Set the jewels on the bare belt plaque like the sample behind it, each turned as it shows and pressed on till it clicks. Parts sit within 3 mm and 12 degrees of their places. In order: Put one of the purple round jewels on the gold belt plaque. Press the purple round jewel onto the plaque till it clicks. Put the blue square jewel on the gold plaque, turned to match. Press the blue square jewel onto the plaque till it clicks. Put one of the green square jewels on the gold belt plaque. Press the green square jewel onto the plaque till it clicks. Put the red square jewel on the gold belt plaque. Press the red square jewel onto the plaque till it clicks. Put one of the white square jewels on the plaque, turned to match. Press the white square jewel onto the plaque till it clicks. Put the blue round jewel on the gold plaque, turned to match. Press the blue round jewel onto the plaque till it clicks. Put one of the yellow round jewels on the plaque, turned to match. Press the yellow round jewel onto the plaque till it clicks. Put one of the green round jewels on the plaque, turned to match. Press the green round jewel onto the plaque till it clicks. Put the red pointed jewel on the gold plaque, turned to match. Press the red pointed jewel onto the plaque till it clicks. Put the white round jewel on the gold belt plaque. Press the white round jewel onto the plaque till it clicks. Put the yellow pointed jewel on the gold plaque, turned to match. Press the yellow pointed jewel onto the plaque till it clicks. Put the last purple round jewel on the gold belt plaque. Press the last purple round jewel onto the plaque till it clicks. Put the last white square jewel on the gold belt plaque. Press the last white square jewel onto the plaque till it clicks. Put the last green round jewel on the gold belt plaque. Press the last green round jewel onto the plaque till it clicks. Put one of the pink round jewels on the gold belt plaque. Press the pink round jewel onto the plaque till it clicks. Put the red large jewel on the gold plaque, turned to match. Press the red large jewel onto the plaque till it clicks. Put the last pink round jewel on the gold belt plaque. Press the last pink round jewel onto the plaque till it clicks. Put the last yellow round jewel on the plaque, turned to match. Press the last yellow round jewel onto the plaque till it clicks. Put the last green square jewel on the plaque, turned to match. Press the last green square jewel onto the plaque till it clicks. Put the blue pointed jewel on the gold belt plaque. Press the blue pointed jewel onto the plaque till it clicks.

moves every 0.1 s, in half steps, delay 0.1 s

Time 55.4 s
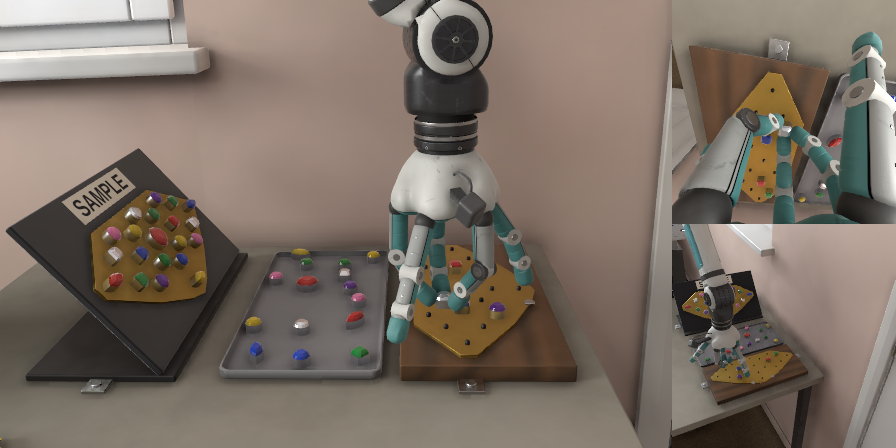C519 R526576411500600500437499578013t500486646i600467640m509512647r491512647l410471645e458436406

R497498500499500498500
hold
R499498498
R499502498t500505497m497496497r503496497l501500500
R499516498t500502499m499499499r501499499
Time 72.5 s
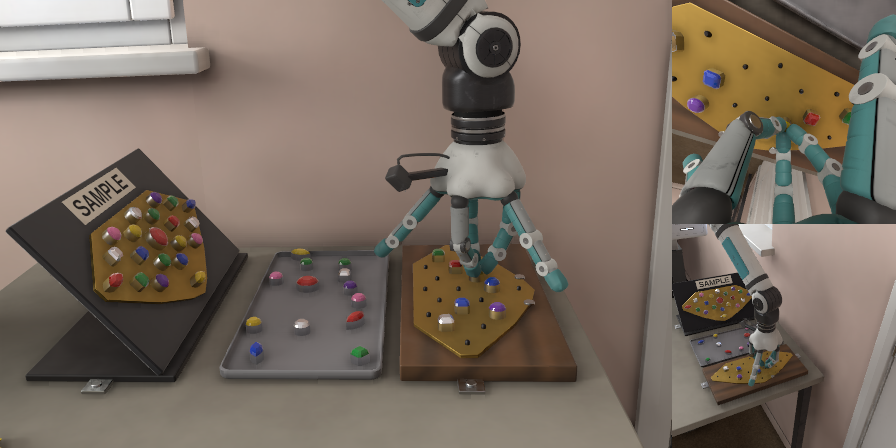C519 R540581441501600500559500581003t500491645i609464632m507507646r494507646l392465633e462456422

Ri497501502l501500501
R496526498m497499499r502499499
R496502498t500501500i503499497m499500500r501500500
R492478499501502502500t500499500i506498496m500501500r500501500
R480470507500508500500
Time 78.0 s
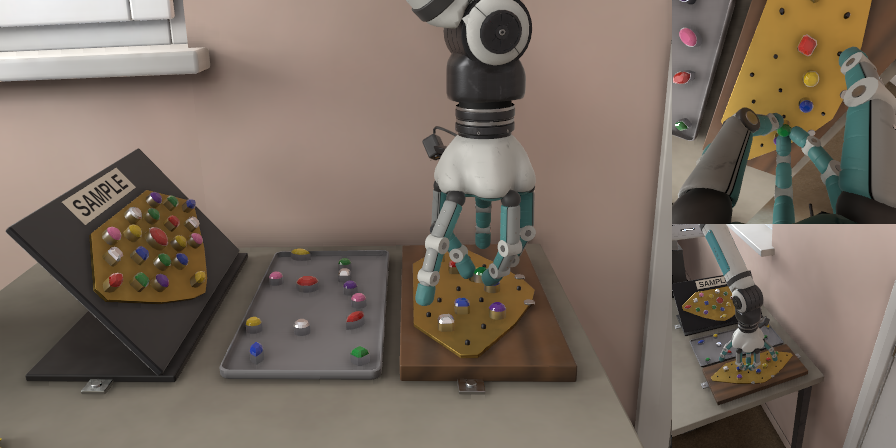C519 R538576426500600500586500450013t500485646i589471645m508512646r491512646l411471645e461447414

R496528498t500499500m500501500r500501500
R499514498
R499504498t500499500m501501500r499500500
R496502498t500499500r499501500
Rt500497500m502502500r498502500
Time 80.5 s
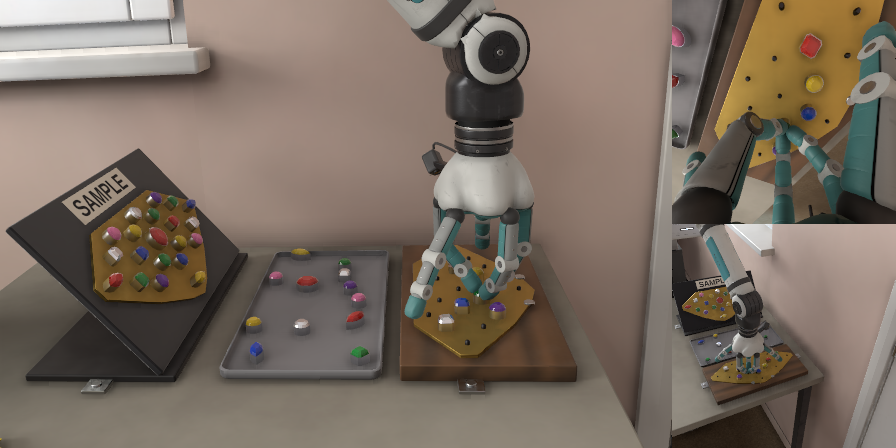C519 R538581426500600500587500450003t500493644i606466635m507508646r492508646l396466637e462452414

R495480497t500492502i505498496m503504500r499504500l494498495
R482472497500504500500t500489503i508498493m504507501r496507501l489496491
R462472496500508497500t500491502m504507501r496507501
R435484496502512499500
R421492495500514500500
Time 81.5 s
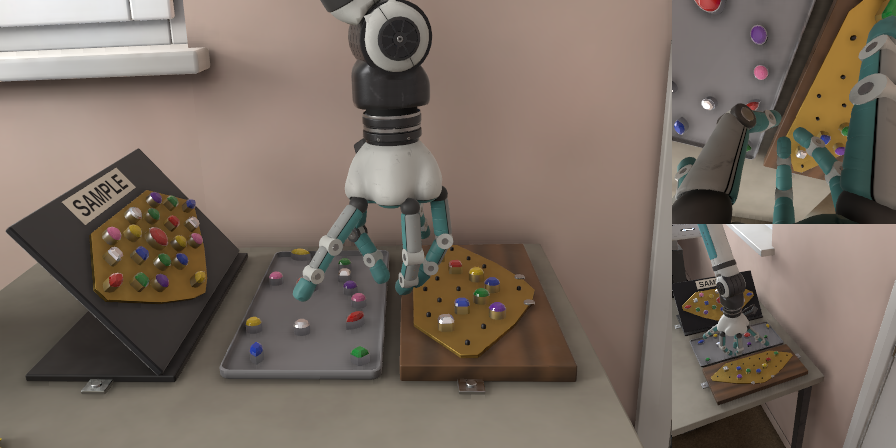C519 R512577425501600500576499436022t500481647i610464632m511516647r489515647l388463629e455430415

R458514497500508503500
R479508497500504500500i502499497
R492502497
Ri502499498
Ri502499498
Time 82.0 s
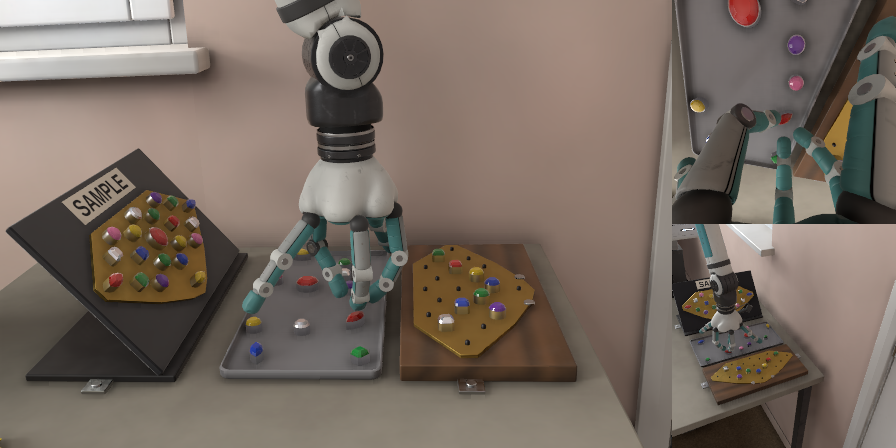C519 R503580425501600500572499431023t500481647i609465633m511516647r489515647l387463629e453428415

R499500498
R499514498500498500500i504499496
R499528498500496500500
R499528498
R499520498t500502500m499499500r501498500
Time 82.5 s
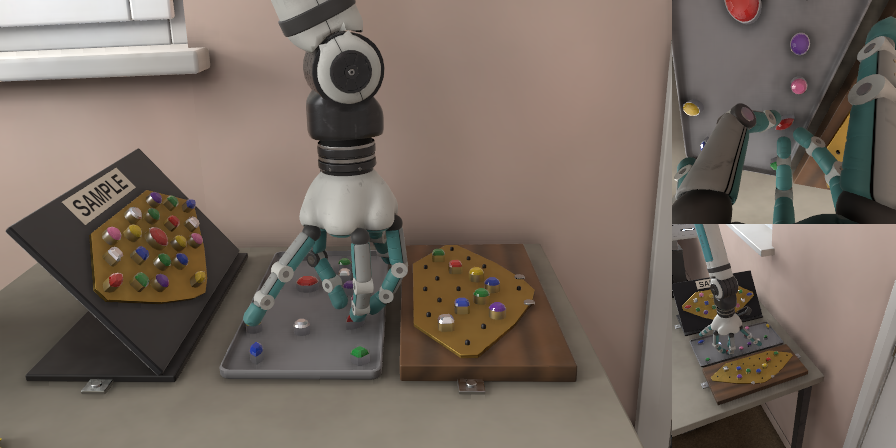C519 R502584424500600500573500432023t500481647i609465633m511516647r489515647l387463629e455431416

R497512497t500505500m497496500r503495500
R497506497t500505500
Rt500505500m497496500r504495500
Rt500505500m497496500r504495500
Rt500501499m499499499r501499499
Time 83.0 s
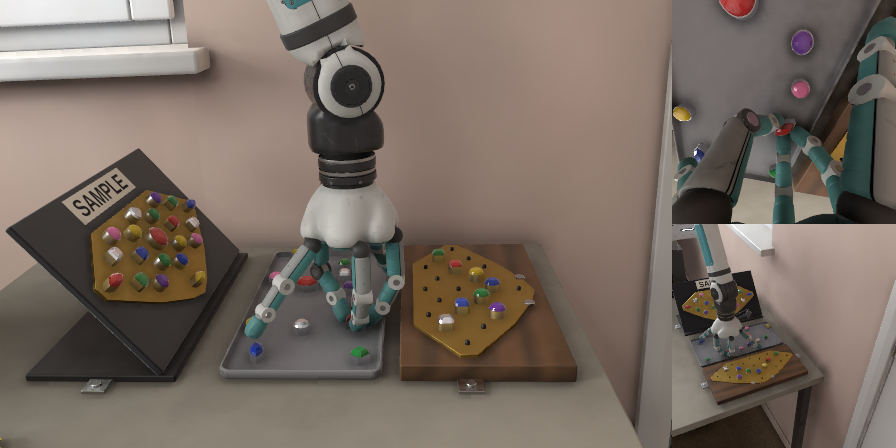C519 R503587424500600500573499432013t500486647i609465633m509512647r492511648l387463629e456433416

Rt500504497i503499497m498497497r503497497l501500501
R499498498t500508495i499500500m496495496r505494495l506502505
R500478497500498500500i496501503
R506454492500494500500i495501504m496495497r504494496l506502505
R523444477500484500500i497501503l506502505
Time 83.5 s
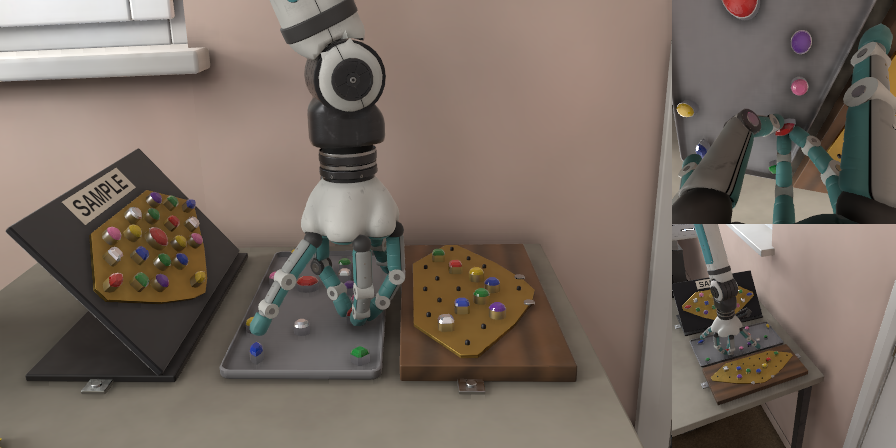C519 R503584424500600499574499433011t500487646i604466637m508512646r492511647l392465633e455432416

R541448464501472502500i498501501l506502505
R550468456501464502500l506502504
R553488454500462500500i497501502l506502504
R554498452500462500500i494502503l506502504
R554498452500462500500l507502504
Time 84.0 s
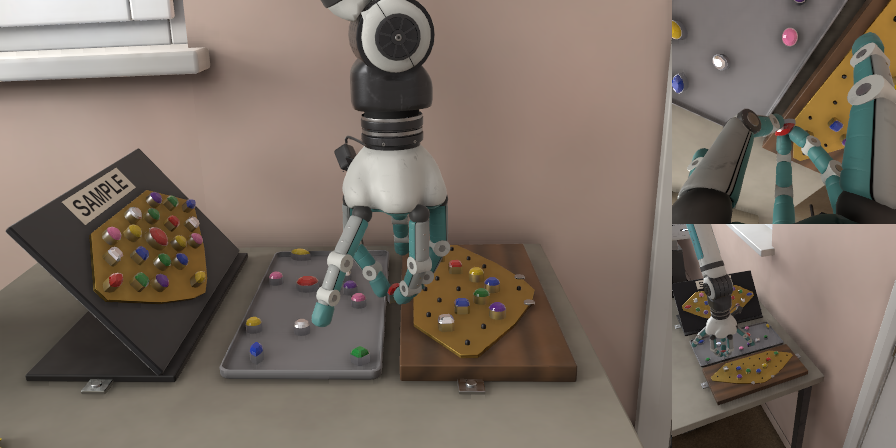C519 R515575414500600500590500457011t500486646i599468640m508512646r492510647l401468640e455429409

R554500452499464498500
R553500454500464497500i495502503l504501502
R541502464502470499500i495502503l504501502
R526502475500480500500
R512500487499490498500
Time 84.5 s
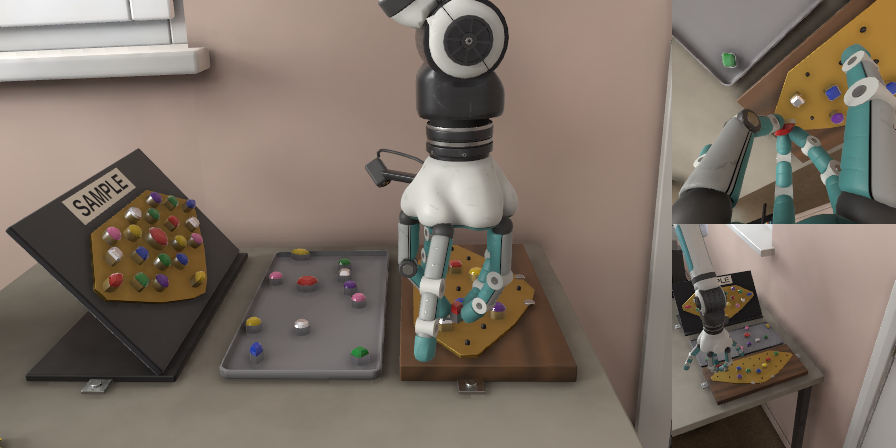C519 R528576403500600500599500487011t500486646i591471645m508512646r492510647l408470644e459437402

R503498495
hold
hold
R500516497500496500500t500506497m498496498r502495497l501501500
R500530494500494500500t500502499m499499499r501498499l501500500
R499528496t500499500m500501500r500501500l499500500
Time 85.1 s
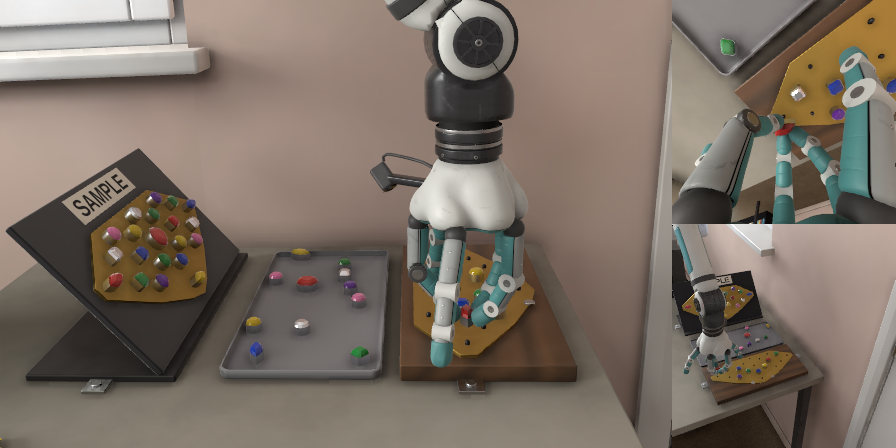C519 R530577402500600500600500491011t500486646i590471645m508512646r492510647l410471645e460440401

R499514498
R497506500t500499500m501501500r500501500
Rr499501500
Rt500498500m502502500r498502500
hold
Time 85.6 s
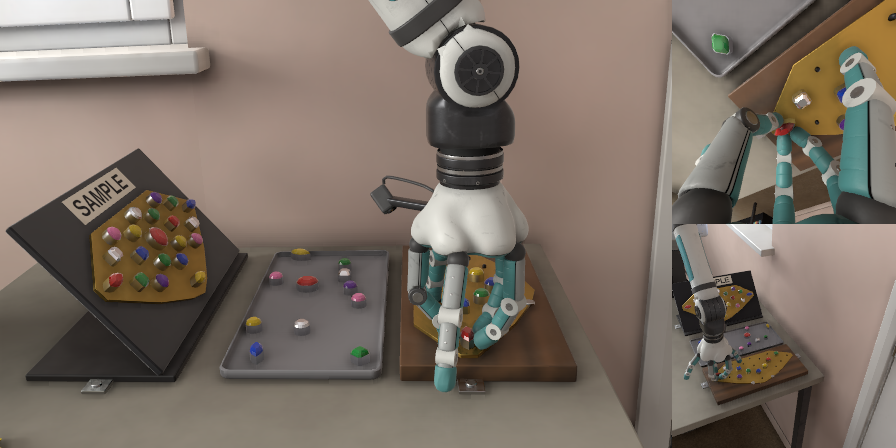C519 R530582401500600500600500492015t500484647i590471645m509513646r492512647l409470645e461443401

R499490498i508497496m501501500r498502500l493498496
R499484498t500499500i513495492l488496493
R497480500i513496492l484495489
R497482503500506500500t500502500i517494487m499499500r502498500l484495488
R500486503500544500500t500506500m497496500r503496500
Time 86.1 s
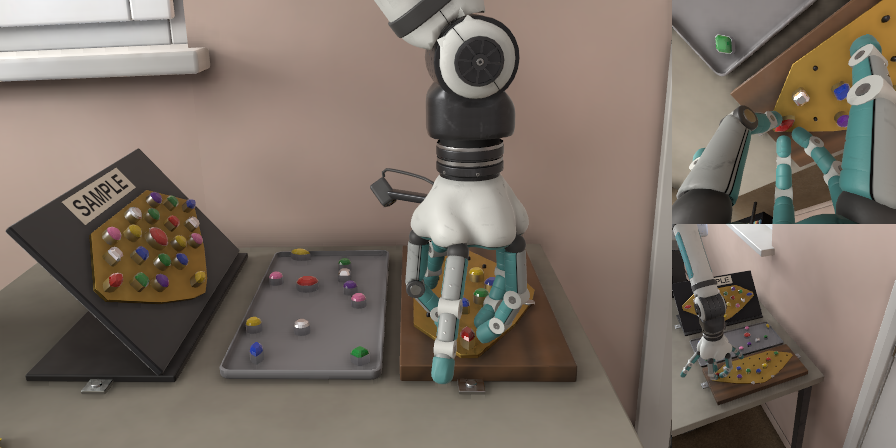C519 R530579402500600500600500492019t500482647i600467639m511514646r489514647l398467638e460441401

R498494501500584500500t500505500r503496500
R499498498500602500500t500501499m500499500r501499499
R497498497502606499500t500504497i499500501m498497498r503496497l501500501
R497498497502608499500t500501500i500500499m499498500r501499500l499500499
R499498498500606500500
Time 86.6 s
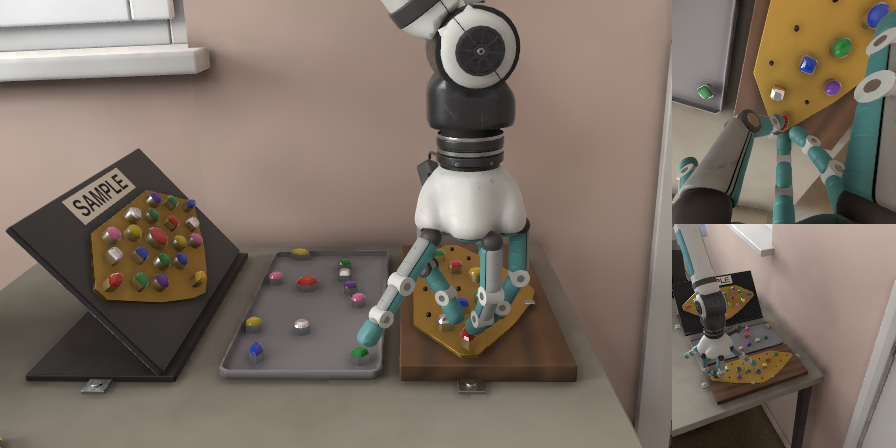C519 R530578402500600500570500429010t500488646i612463629m508511646r493510646l388464630e460440402

R499498498500606500500
R497498500500600500500i502500498l498499498
R497498500500562500500i502500498
R499498498500522500500l498499498
Ri502499498
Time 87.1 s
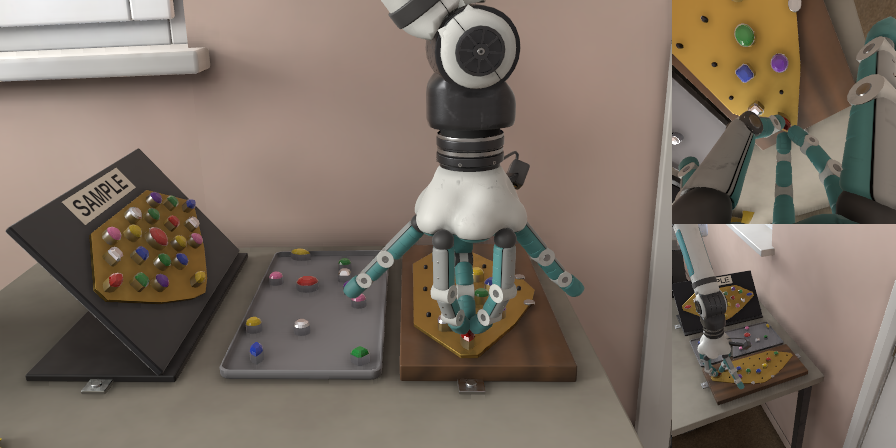C519 R530578402500600500491500400008t500488647i609465633m508510647r493510647l388464630e460440402

Ri505498495
hold
R497500497
R497502497i502499498
R497508497i502499498
R499514498
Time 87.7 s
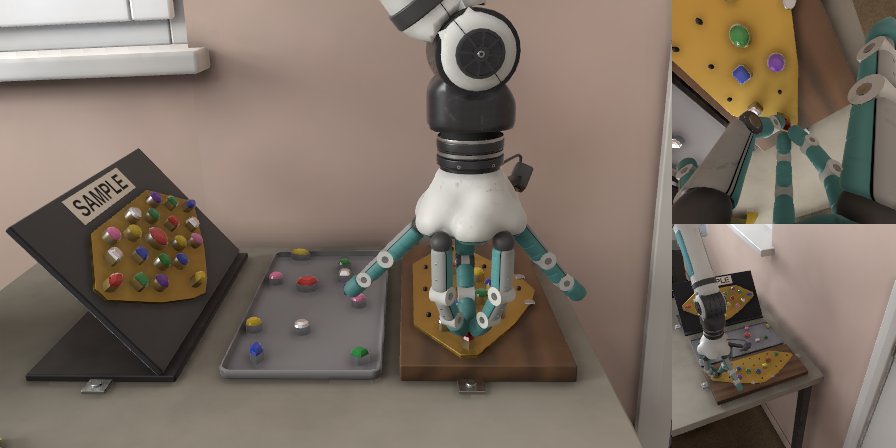C519 R530579402500600500490500401008t500488647i609464633m508510647r493510647l387463629e460441402

R499524498i504499496
R497534500
R496536498
Rt500499501i502499498m499500500
R497534497r501499500
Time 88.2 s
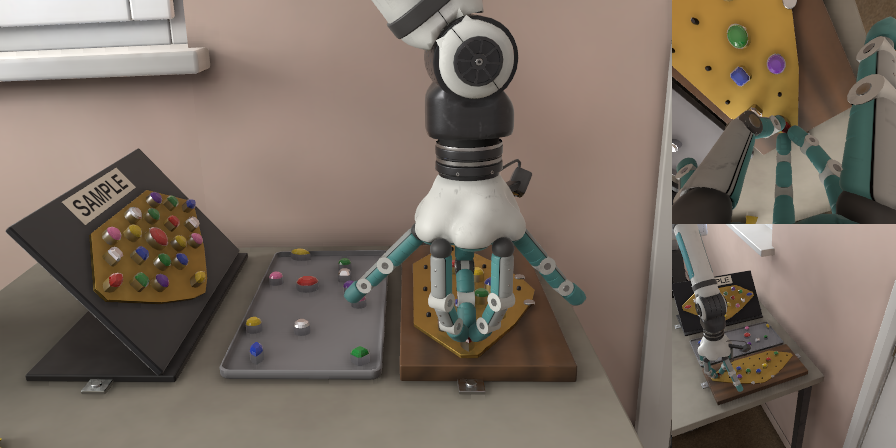C519 R530580402500600500490500401009t500489646i608465633m508510647r492511647l387463629e461443402

Rr502498500
R497530497t500496501i504499496m500502500r500500499
R497508497t500492501m503505500r498504500
R494484500t500488501m505508500r496506500
R477472507500502500500t500489501i502499498m504506500r496506500
R455472518502506499500t500496500m502503500r498503500
R427484532502508499500t500502500
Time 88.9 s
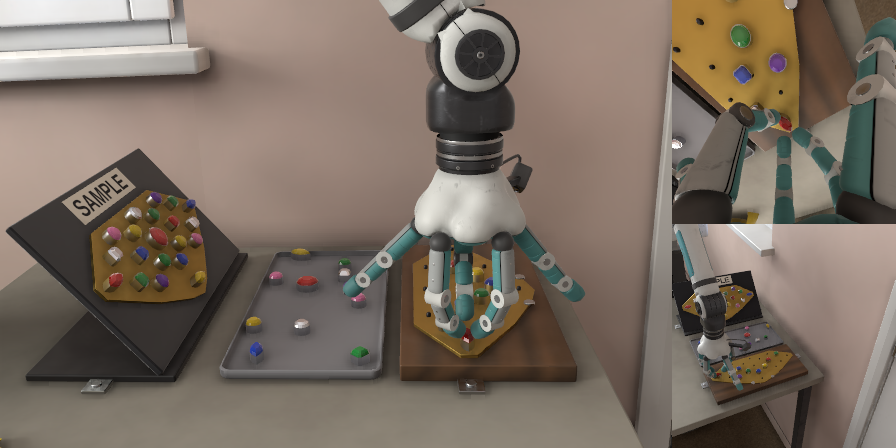C519 R528578402499600500489500401024t500478647i608465633m511516646r489515646l387463629e460439402

R408494541500510500500i504499496
R399498546500512500500
R399500546500512500500
R401504545500512500500
R405510541501512502500
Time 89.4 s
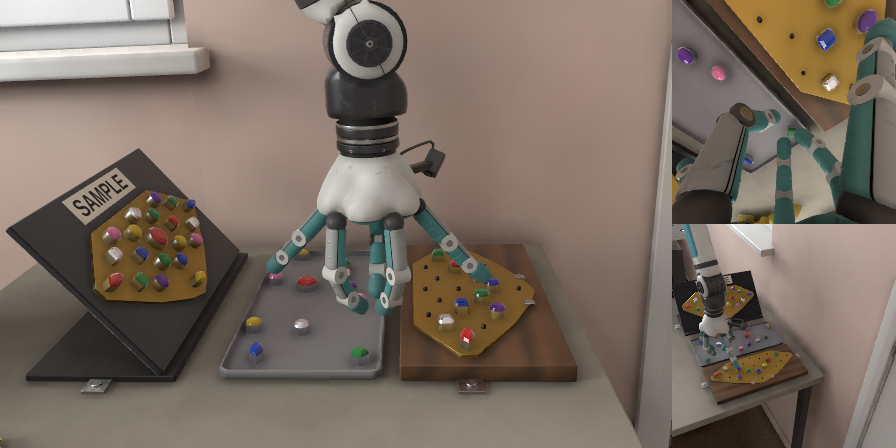C519 R505576414501600500479500402024t500480647i608465633m512517646r488516646l387463629e453426409

R424516532501510502500
R449518521500506500500
R474512510
hold
hold
